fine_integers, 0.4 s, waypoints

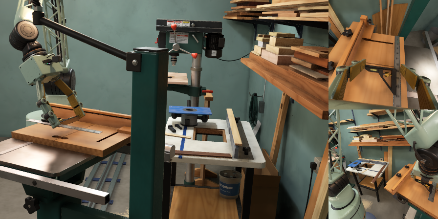R 241 -641 309, 52 -21 -83, -38 -92 0, 132. Camera 612 -2020 684, -2 97 -23, 100 3 4
24117,-64064,30939,28480,-5652,8749,13200

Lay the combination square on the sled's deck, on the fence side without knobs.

24282,-63613,28180,28441,-5663,8747,12244
